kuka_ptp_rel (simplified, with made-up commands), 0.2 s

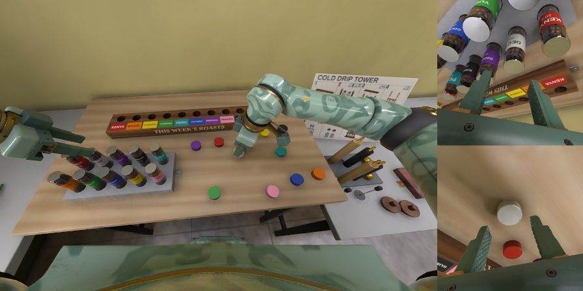R joints 82 33 -80 117 -140 106 163, 430 -73 51, 7 16 -98, -91 41 0, 53. L joints 106 100 -91 135 121 -82 13, 372 352 141, 31 -30 -90, 70 71 0, 50. Torso joints 280. Base. Head 0 56. Camera 161 0 453, 56 0 -83, 0 -100 0

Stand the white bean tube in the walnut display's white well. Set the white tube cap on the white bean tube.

R: PTP_REL {A1 -1.61, A2 0.21, A3 -0.68, A4 -0.36, A5 -1.17, A6 -1.39, A7 0.14}
L: PTP_REL {A1 -2.39, A2 -0.06, A3 -2.94, A4 -0.22, A5 -4.99, A6 5.04, A7 -2.40}
